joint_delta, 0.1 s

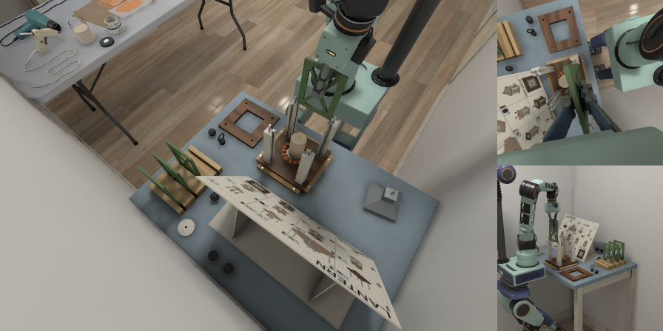R joints -71 -24 -37 121 -19 87 -51, 266 50 267, -7 -15 -99, -100 0 7, 5. Torso joints 284. Base. Camera 692 203 698, -33 -33 -88, -63 78 -6

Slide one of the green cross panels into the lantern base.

R496515483496508498485495 B500500500
